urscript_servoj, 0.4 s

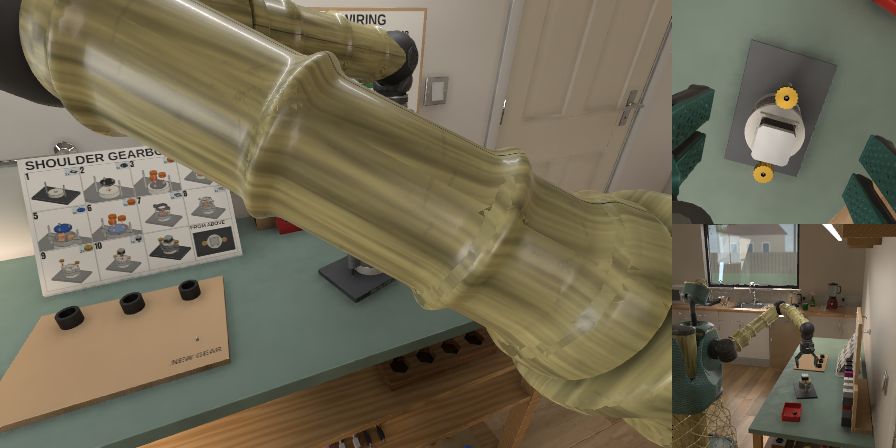R joints 117 21 -107 121 -115 83 12, 119 -751 1022, 1 0 -100, -40 91 0, 100. Torso joints 526. Camera 365 -162 1263, -20 -86 -47, -97 24 -3
servoj([2.0389, 0.3739, -1.8729, 2.1032, -2.0010, 1.4560, 0.2078])
rq_move(28)
set_torso([0.526])

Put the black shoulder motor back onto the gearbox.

halt
